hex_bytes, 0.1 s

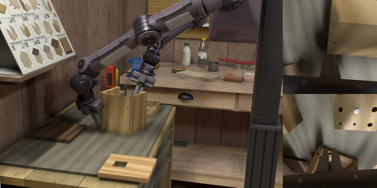R -14 489 1745, -34 89 -31, 94 28 -21, 6. L -174 537 1555, 28 86 43, 85 -1 -53, 0. Base. Camera 595, 1 26 97, 100 -2 0

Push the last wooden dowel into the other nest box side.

7D37F58447AC7D091BFFF800800800800800800FFF800800800
